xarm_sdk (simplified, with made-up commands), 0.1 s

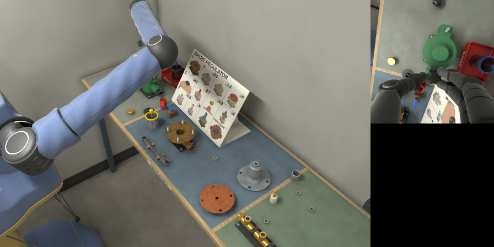R 836 12 156, 0 0 -100, 100 4 0, 21, tips 0 -23 175, 15 20 177, -15 21 177. Base. Camera -140 -1196 1233, 51 52 -68, 70 -72 -2
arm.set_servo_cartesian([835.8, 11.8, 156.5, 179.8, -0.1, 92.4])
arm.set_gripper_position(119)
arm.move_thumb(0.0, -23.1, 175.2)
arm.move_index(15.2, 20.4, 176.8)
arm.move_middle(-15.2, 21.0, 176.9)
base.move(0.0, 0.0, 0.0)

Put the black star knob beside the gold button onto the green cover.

arm.set_servo_cartesian([836.1, 12.7, 155.1, 180.0, -0.1, 92.4])
arm.set_gripper_position(43)
arm.move_thumb(0.0, -17.6, 173.2)
arm.move_index(15.2, 15.9, 175.3)
arm.move_middle(-15.2, 16.5, 175.5)
